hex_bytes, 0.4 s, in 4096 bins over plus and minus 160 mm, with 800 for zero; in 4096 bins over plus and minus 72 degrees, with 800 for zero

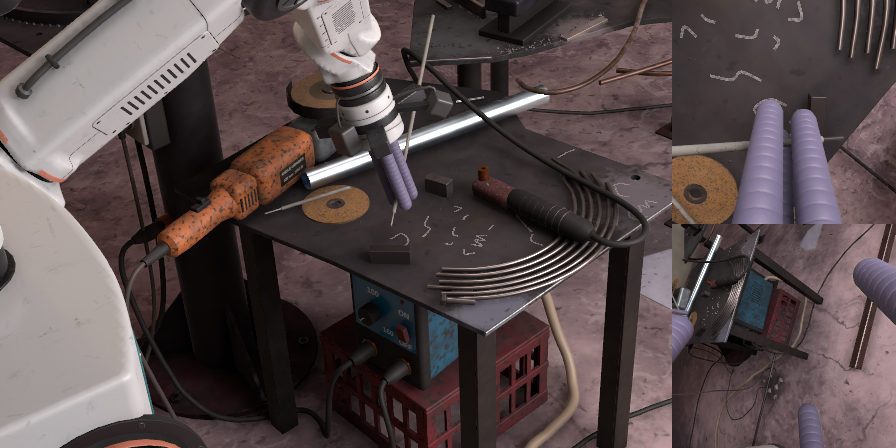R 431 641 621, 3 44 90, 100 2 -5, 116. L 19 797 1207, 27 96 -4, 10 -7 -99, 9. Camera 1377, -5 57 82, 100 8 0

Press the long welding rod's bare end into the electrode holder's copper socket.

8008007FF8008008000009D36657B39C9809828FF7
